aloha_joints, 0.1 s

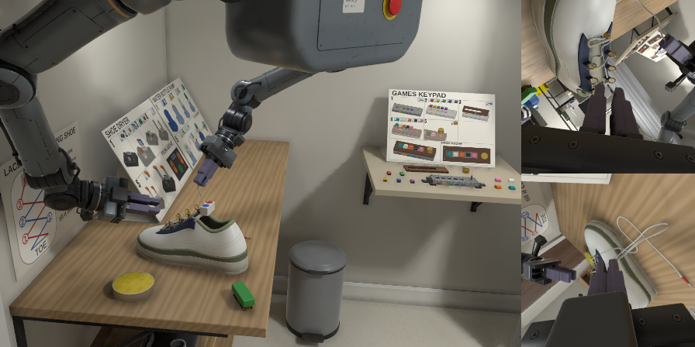R joints 50 31 -82 61 -50 25 119, 475 -99 138, -12 73 -68, -18 -69 -71, 5. L joints 57 34 -118 65 -5 57 -16, 392 99 148, -27 -90 -34, 54 -44 72, 12. Torso joints 645. Base. Camera -542 642 648, 68 -64 -36, -68 -73 3
[0.993, 0.594, -2.061, 1.140, -0.082, 1.000, -0.272, 0.13, 0.871, 0.539, -1.428, 1.059, -0.881, 0.428, 2.077, 0.05, 0.645, 0.000, 0.000, 0.000]

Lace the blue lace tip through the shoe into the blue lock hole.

[1.008, 0.503, -2.101, 1.064, -0.106, 1.054, -0.292, 0.13, 0.814, 0.490, -1.417, 1.100, -0.822, 0.294, 2.112, 0.00, 0.645, 0.000, 0.000, 0.000]
